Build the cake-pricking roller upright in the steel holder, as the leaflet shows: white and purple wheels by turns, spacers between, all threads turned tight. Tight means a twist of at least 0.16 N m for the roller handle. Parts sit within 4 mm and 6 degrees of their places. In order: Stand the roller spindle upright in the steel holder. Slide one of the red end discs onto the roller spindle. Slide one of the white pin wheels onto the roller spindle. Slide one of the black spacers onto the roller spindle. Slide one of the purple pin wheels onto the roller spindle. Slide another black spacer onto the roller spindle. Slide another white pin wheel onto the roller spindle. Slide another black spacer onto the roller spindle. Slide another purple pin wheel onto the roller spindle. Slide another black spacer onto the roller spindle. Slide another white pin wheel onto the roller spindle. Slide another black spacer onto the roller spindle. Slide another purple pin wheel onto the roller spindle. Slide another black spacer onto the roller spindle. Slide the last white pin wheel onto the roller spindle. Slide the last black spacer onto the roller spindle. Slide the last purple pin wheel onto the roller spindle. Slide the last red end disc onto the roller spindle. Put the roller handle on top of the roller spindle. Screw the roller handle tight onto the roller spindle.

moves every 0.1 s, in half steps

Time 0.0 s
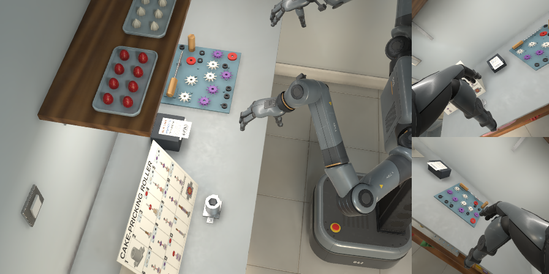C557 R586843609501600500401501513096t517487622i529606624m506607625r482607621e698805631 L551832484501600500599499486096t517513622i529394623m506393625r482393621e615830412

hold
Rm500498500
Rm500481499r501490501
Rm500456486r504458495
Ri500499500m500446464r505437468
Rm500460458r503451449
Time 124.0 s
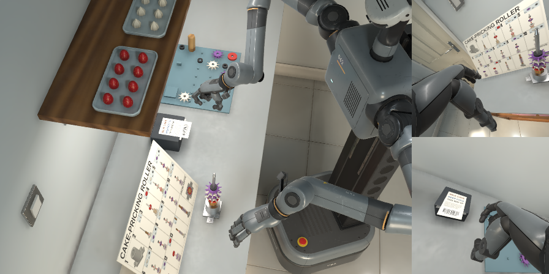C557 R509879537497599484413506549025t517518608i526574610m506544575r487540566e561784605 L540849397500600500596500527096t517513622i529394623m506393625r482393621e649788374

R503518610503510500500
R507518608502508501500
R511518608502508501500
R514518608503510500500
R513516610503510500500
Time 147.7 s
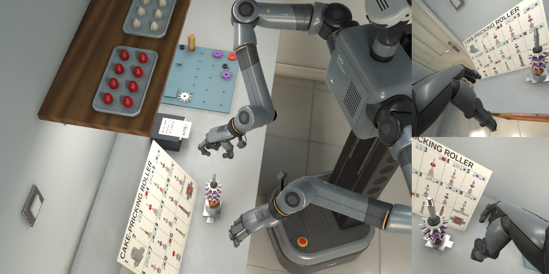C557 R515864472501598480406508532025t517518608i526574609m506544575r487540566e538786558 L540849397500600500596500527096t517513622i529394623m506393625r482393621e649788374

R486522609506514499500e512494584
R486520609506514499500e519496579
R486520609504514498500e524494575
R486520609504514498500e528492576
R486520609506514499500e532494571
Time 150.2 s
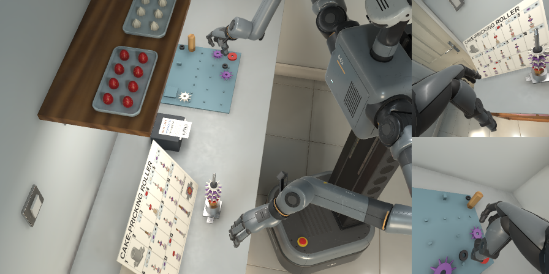C557 R522891622500600499443501582025t517518608i526574609m506544575r487540566e590772620 L540849397500600500596500527096t517513622i529394623m506393625r482393621e649788374

R515546576504508501500
R507552545
R501548518
R500532500500502500500
hold
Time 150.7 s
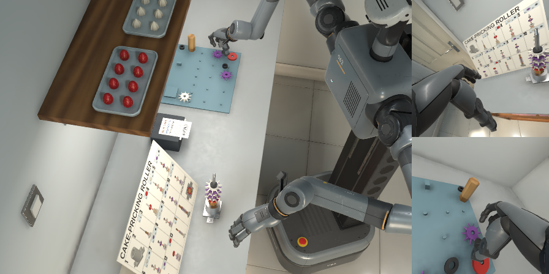C557 R523902630500600500446500584025t517518608i526574609m506544575r487540566e585778619 L540849397500600500596500527096t517513622i529394623m506393625r482393621e649788374

R501500498
hold
R500500500
R497510500
R494524501500498500500
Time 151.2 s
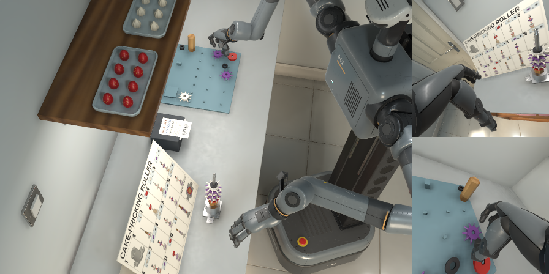C557 R523904630500600500445500584025t517518608i526574609m506544575r487540566e584779619 L540849397500600500596500527096t517513622i529394623m506393625r482393621e649788374

R497530500
R499528502t500501500i500499500
R499520502t500505500i499495500
hold
R502502501i499495500
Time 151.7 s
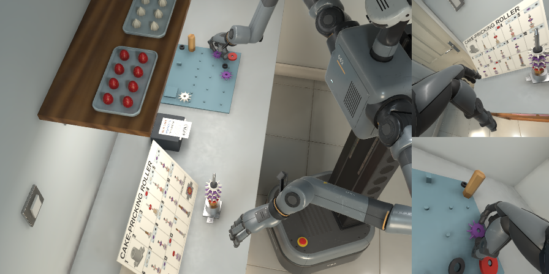C557 R522908630500600500445500583019t517522608i526570609m506544575r487540566e581783618 L540849397500600500596500527096t517513622i529394623m506393625r482393621e649788374

Rt500502500i499495500
Rt500502500i499495500
Rt500502500i500501500
Rt500499500i500499500
Rt501502500i500497499m500500498r500500498
Ri500496499m500500497r500500497
Rt500503500i499496499m500500497r500500497
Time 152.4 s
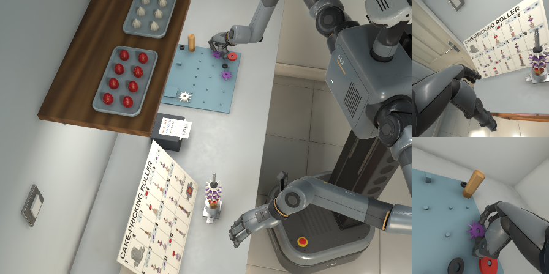C557 R523908630499600500445500583016t518523608i526567609m506544572r487540564e581783618 L540849397500600500596500527096t517513622i529394623m506393625r482393621e649788374

Rt500503499i500495499m500500497r500500497
R500494500m500500497r500500497
R501484498m500500497r500500497
R498464499
R499444494500498500500m500500497r500501498
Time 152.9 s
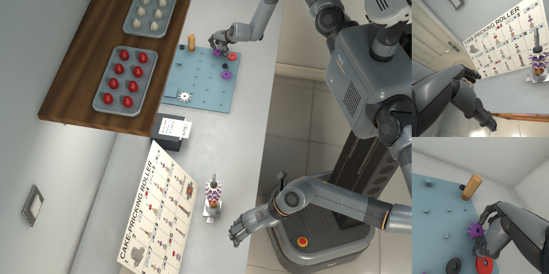C557 R522903630500600500445500583016t517524608i526567609m506544568r487540560e583780619 L540849397500600500596500527096t517513622i529394623m506393625r482393621e649788374

R494436471500494500500
R487442438500490500500
R477454413500488500500
R475464404500486500500m500500499r500501499
R474468401501484498500
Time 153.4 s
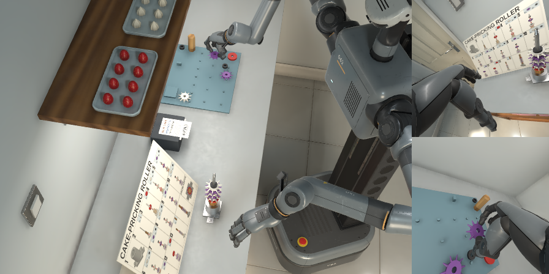C557 R518890610499600500436500577015t517524608i526567609m506544566r487542558e587774619 L540849397500600500596500527096t517513622i529394623m506393625r482393621e649788374

R475468399501484498500
R475468399500484500500
R477468400500484500500
R477468400500484500500
R475468399498484499500e460506480
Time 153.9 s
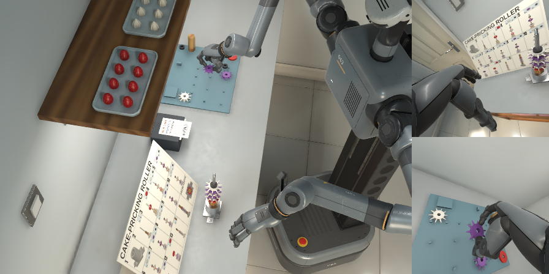C557 R511881583500600500425499567015t517524608i526567609m506544565r487542558e581776617 L540849397500600500596500527096t517513622i529394623m506393625r482393621e649788374

R474468398498484499500
R475466396500484500500
R480468400500484500500
R483468400500484500500
R485468399500484500500
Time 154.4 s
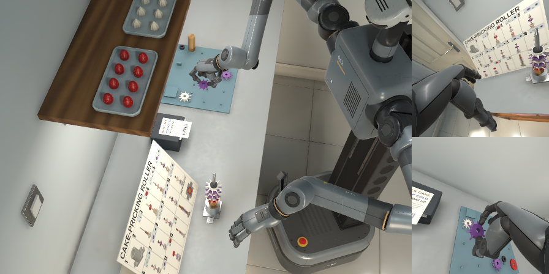C557 R505872555500600500416500554015t517524608i526567609m506544565r487542558e569778610 L540849397500600500596500527096t517513622i529394623m506393625r482393621e650788374

R489466397500484500500
R494466398500484500500e451502459
R497466398499482502500e451498451
R501464398499482502500
R505466399498484499500
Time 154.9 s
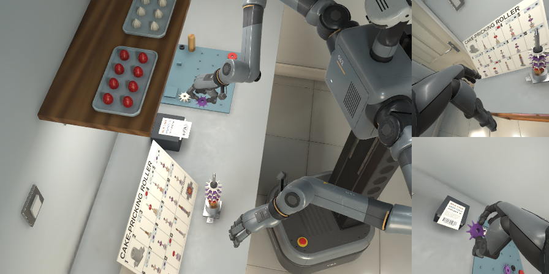C557 R504863528499600500409499541015t517524608i526567609m506544565r487542558e556779599 L540849397500600500596500527096t517513622i529394623m506393625r482393621e649788374

R509464397498482499500
R514464398500482500500e460494443
R515464399500484500500e462492437
R517464398500484500500e465492434
R515464399500482500500e469494432
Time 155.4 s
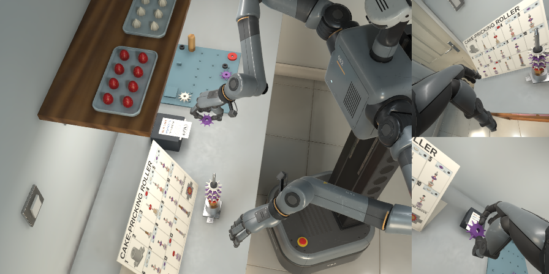C557 R508853500500600500403500525015t517524608i526567609m506544565r487542558e545778582 L540849397500600500596500527096t517513622i529394623m506393625r482393621e649788374

R515464399498482499500e473492432
R517466400498482499500e477492430
R517464398500482500500e480492423
R515464399499484502500e485492424
R516466402499484502500e490490423
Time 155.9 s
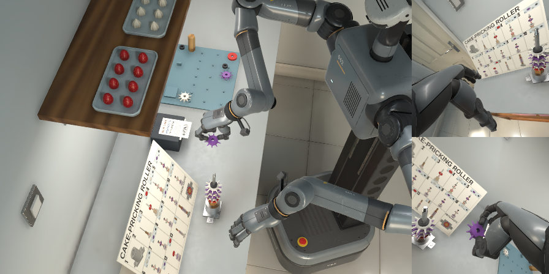C557 R512844472500600500400500510015t517524608i526567609m506544565r487542558e539776562 L540849397500600500596500527096t517513622i529394623m506393625r482393621e649788374

R513474412500486500500
R507484423498490499500
R503492440
R500498453
R499500472
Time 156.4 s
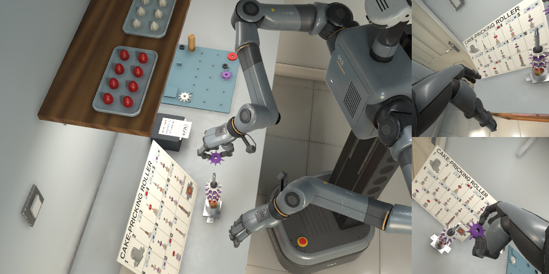C557 R513841455500600500400500504015t517524608i526567609m506544565r487542558e538776546 L540849397500600500596500527096t517513622i529394623m506393625r482393621e649788374

R500500490
hold
hold
hold
R500500500
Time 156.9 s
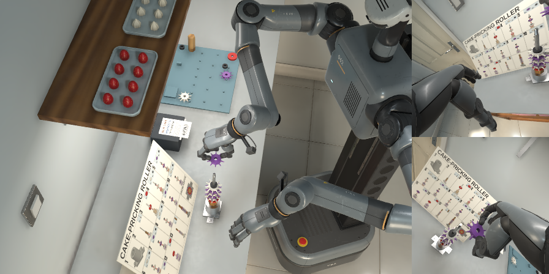C557 R513841454500600499400500504015t517524608i526567609m506544565r487542558e538776545 L540849397500600500596500527096t517513622i529394623m506393625r482393621e649788374

R499500494502502501500
R499502482500506503500
R498502469500510503500
R498504459502512504500
R499506462501512506500
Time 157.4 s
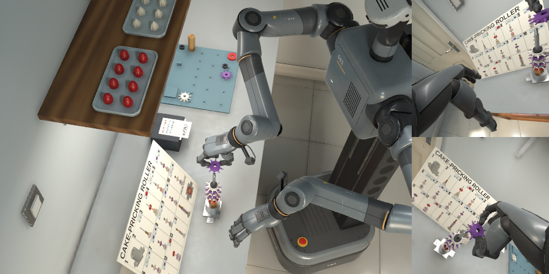C557 R513842447497600501401497511015t517524608i526567609m506544565r487542558e539778536 L540849397500600500596500527096t517513622i529394623m506393625r482393621e649788374

R499512474499508504500
R498518489499504502500e504504481
R500524497
R500524500
R500526500500500500500
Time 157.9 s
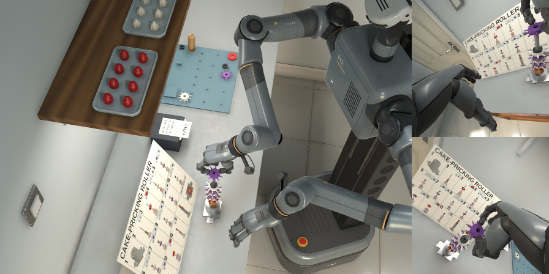C557 R512847445496600500401496514015t517524608i526567609m506544565r487542558e540780531 L540849397500600500596500527096t517513622i529394623m506393625r482393621e650788374

R500526500
R500528500
R500536500
R500546500
R500552500
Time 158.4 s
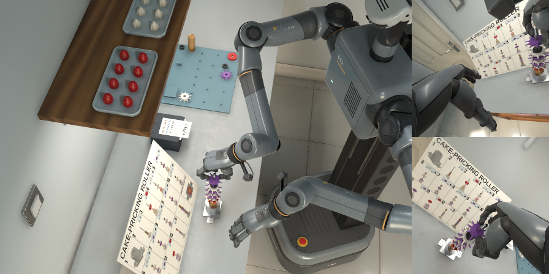C557 R512857445496600500401496514015t517524608i526567609m506544565r487542558e541785530 L540849397500600500596500527096t517513622i529394623m506393625r482393621e649788374

R500542500e502516491
R503526500t501501499i500497498
R502512501t500501500i500499500
Rt500499500i500501500
Rt500498500i500502500
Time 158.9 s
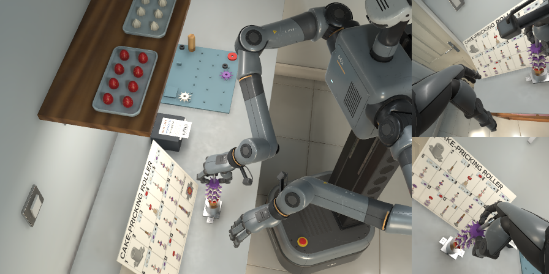C557 R513863445496600500401496514016t517524608i526568609m506544565r487542558e541788529 L540849397500600500596500527096t517513622i529394623m506393625r482393621e649788374

R500500500t500497500i500503500
Rt500495500i501506500m500500502r500499502
Rm500500505r500499505
Rm500500506r500499505
Rm500500506r500499505
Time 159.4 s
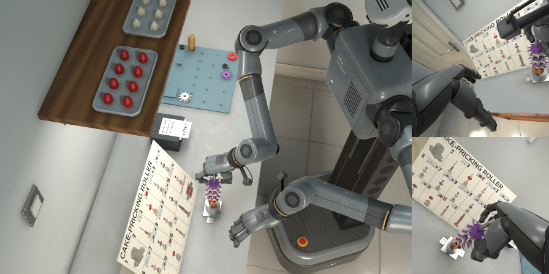C557 R513863444496600500401496514024t517518608i526574609m506544571r487541563e541788529 L540849397500600500596500527096t517513622i529394623m506393625r482393621e649788374

R501492506m500500504r500499504
R502478517m500500503
R504472538
R508480566r500500501
R506492589500504500500t500504500i500498500e487478578
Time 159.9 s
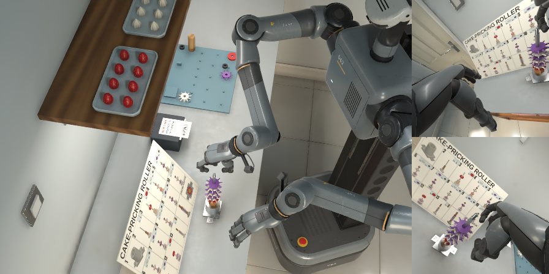C557 R514858455496600500401496515024t517518608i526574609m506544575r487540566e539785537 L540850396500600500596500527096t517513622i529394623m506393625r482393621e650788374

R497502600500508500500t501506499i500494498m500500499r500500499
R491510603501512498500t500502500i500498500m500500501r500501500
R485518606501514498500t500502499i500497499m500499500
R483522610501516498500t500509498i499491497m500500498r500500498e506496582
R480522610500516500500t500500501i500499500m500501500r500499500e512492581
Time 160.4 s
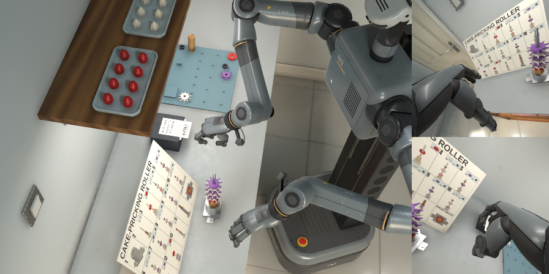C557 R510862484496600500404497527011t517527606i526565607m506544574r487541565e538783561 L540849397500600500596500527096t517513622i529394623m506393625r482393621e650788374

R481522608500516500500t501504499i500496499m500500499r500500499e517498578
R483524610501516498500t500496501i500504502m500500501r500500502e522500581
R481520608500516500500r500500501e527496578
R481522608500516500500m500500501e531494573
R480522610500518500500e535496571
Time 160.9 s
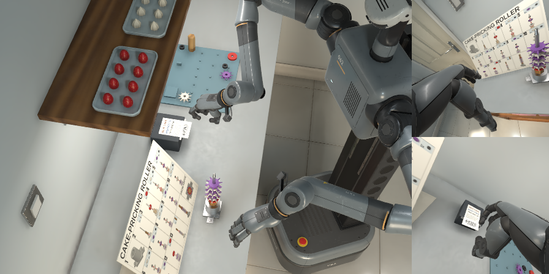C557 R506868513497600500409497541017t517523608i526569609m506544575r487540567e545782582 L540849397500600500596500527096t517513622i529394623m506393625r482393621e650788374

R480522610501518498500i500501500e537496565
R481522608501516498500e539492561
R481522608500516500500
R481520608500516500500
R483522610500516500500
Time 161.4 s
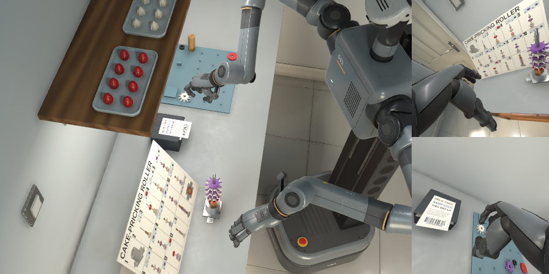C557 R500874543498600501416498554017t517523608i526570609m506544575r487540567e556780599 L540849397500600500596500527096t517513622i529394623m506393625r482393621e649788374

R481520608500516500500
R480520607500516500500e536492532
R481522608500516500500e534490528
R481520608500516500500e530494523
R481520608500516500500
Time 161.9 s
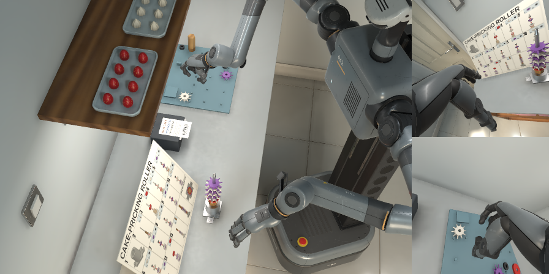C557 R495880573498600501425498566017t517523608i526570609m506544575r487540567e566779608 L540849397500600500596500527096t517513622i529394623m506393625r482393621e650788374

R481520608498516499500
R483522610498516499500
R480522610500516500500
R481522608500516500500
R481522608500518500500e503502502
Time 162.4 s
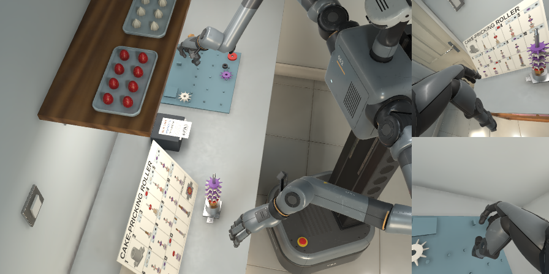C557 R490886602499600500436500577017t517523608i526570609m506544575r487540567e571779612 L540849397499600500596500527096t517513622i529394623m506393625r482393621e650788374

R481520606500516500500e494508498
R481520608500516500500e492510497
R483522610500516500500
R481522608502516501500
R484530598502516501500
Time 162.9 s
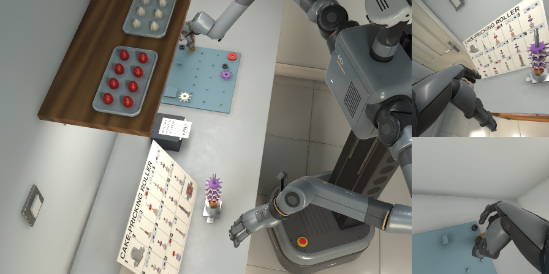C557 R485892632499600500449500586017t517523608i526570609m506544575r487540567e568783611 L540849397500600500596500527096t517513622i529394623m506393625r482393621e650788374

R487544580500512500500
R492552551500508500500
R497552520
R500538503
R501516498
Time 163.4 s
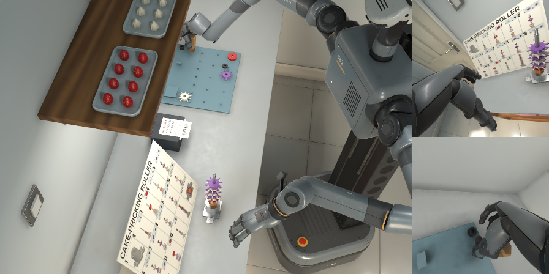C557 R484903641500600499453500588017t517523608i526570609m506544575r487540566e563794607 L540849397500600500596500527096t517513622i529394623m506393625r482393621e650788374

hold
hold
R500500500
hold
R496512499
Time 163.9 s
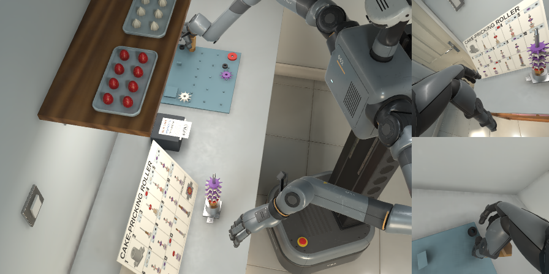C557 R484903641499600500453500588017t517523608i526570609m506544575r487540566e563794607 L540849397500600500596500527096t517513622i529394623m506393625r482393621e650788374

R492526501e483522482
R494532501
R496528499t500502500i500498500
R499520502t500505500i500495500
hold
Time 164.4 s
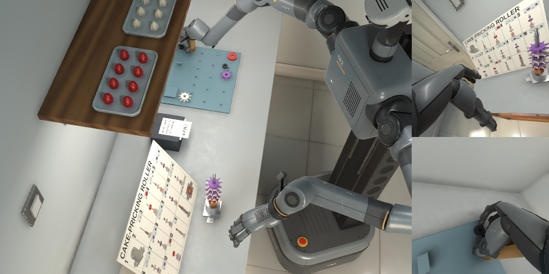C557 R482910641499600500453500588013t517526608i526566609m506544575r487540566e560801603 L540849397500600500596500527096t517513622i529394623m506393625r482393621e650788374

R502502501i500495500
Ri500495500
Rt500502500i500495500
Rt500499499i500499499
Rt500502499i500498498m500500497r500500498
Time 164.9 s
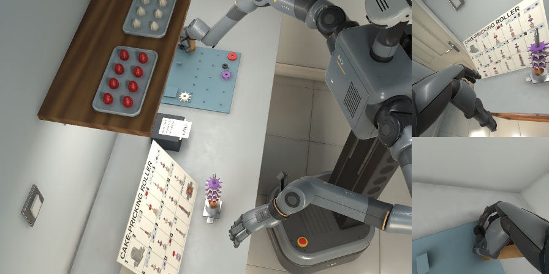C557 R482910641499600500453500588010t517527607i525563609m506544575r487540566e560801603 L540849397500600500596500527096t517513622i529394623m506393625r482393621e650788374

Ri500497498r500500497
Rt500504499i499496499m500500497r500500497
Rt500504499m500500497r500500497
Ri500496499m500500497r500500497
Rt501504499i500495499m500500497r500500497
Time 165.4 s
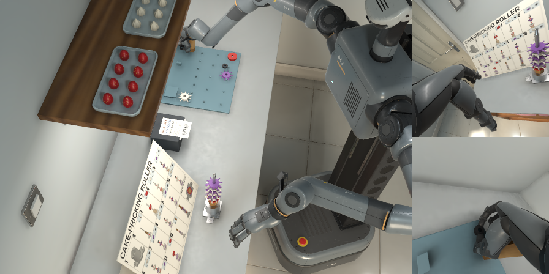C557 R482910641499600500453500588008t517528607i525562609m506544569r487540561e560801603 L540849397500600500596500527096t517513622i529394623m506393625r482393621e650788374

R500496500m500500497r500500497
R500486500m500500497
R500468500m500500497r500501498
R500446500
R500424493m500501498r500501498
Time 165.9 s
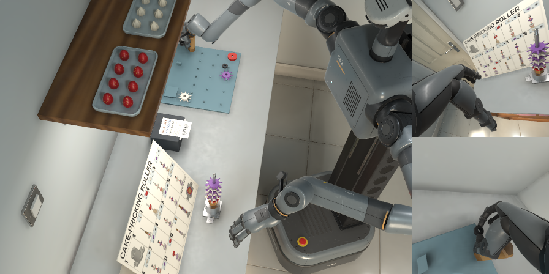C557 R483902641499600500453500588008t517528607i525562609m506544565r487541558e562795606 L540849397500600500596500527096t517513622i529394623m506393625r482393621e649788374

R503408480500498500500
R509410457501494498500e532430524
R515432426500490497500m500500499r500502499
R517456403498488499500
R517468393500486500500
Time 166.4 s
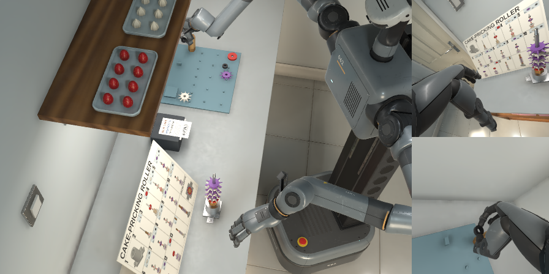C557 R486883624499600500446499584009t517528607i525562609m506545563r486543556e571780612 L540849397500600500596500527096t517513622i529394623m506393625r482393621e649788374

R520474390500486500500
R520476390498486499500
R520474390498486499500
R520474393500486500500e496486495
R520474393500486500500
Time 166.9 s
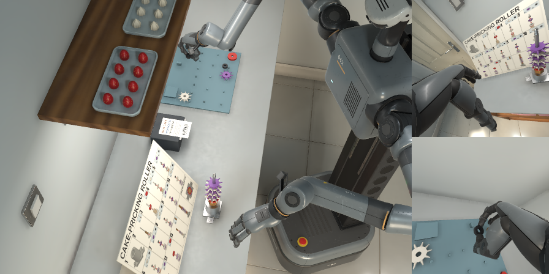C557 R491876594499600500436499577009t517528607i525562609m506545563r486543556e573776613 L540849397500600500596500527096t517513622i529394623m506393625r482393621e649788374

R520474390498486499500
R521474391500486497500
R520474393501486498500
R519474394500488500500
R520474393498486499500e468496476
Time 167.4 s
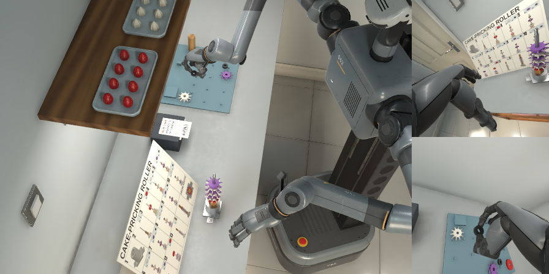C557 R497869565499600500427499568009t517528607i525562609m506545563r486543556e568775609 L540849397500600500596500527096t517513622i529394623m506393625r482393621e649788374

R520474393498486499500e464496471
R520472390500486500500e459498465
R520474393500486500500e457500458
R520474393498486499500
R520474393498488499500
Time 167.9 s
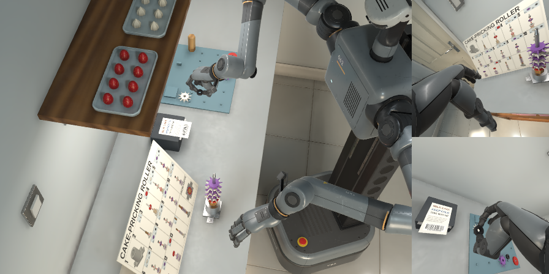C557 R502862535500600500418500558009t517528607i525562609m506545563r486543556e557775599 L540849397500600500596500527096t517513622i529394623m506393625r482393621e649788374

R521472391500488500500
R521474391500486500500e455496434
R520474390498486499500e458492429
R520472390498486499500
R520472393500486500500
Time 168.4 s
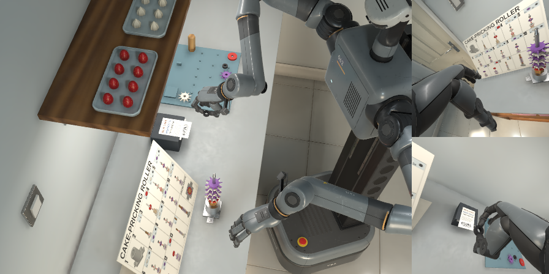C557 R508854506500600500412500547009t517528607i525562609m506545563r486543556e545775581 L540849397500600500596500527096t517513622i529394623m506393625r482393621e649788374

R520472393500486500500
R521472391500486500500e475494416
R521472391500486500500e480494413
R520472393498486499500e487494413
R520474393498486499500e493496412
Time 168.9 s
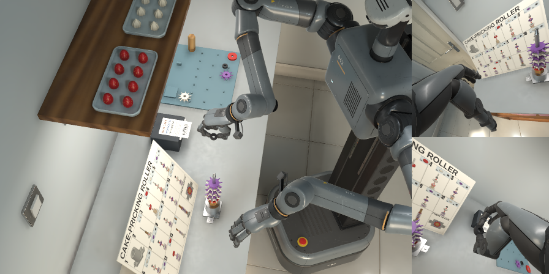C557 R513847476500600500407500536009t517528607i525562609m506545563r486543556e539774558 L540850397500600500596500527096t517513622i529394623m506393625r482393621e649788374

R521474396500486500500e497500413
R517474400499488502500e502502417
R507484413497492500500e507500423
R499492427498494499500
R493498445
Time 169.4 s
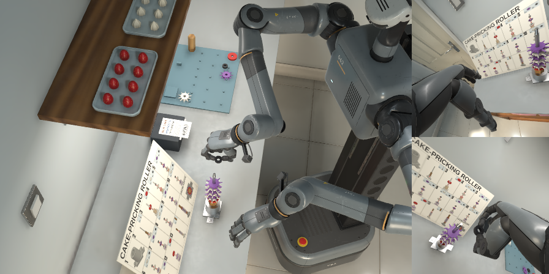C557 R515843452501600500404501528009t517528607i525562609m506545563r486543556e540774537 L540849397500600500596500527096t517513622i529394623m506393625r482393621e649788374

R490500463
R493500482499500502500
hold
hold
hold
